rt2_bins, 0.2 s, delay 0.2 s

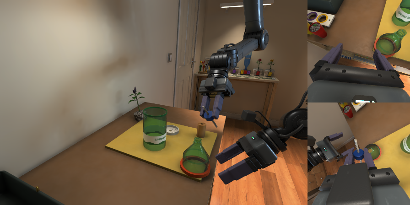R 137 117 224, 13 66 -74, 85 -45 -25, 31. L 92 244 125, 73 12 -67, -1 -98 -18, 94. Base. Camera 176 670 443, 25 -91 -33, -96 -27 2

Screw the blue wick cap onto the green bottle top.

0 135 135 121 141 103 132 252 128 128 128 128 128 128 0 128 128 128
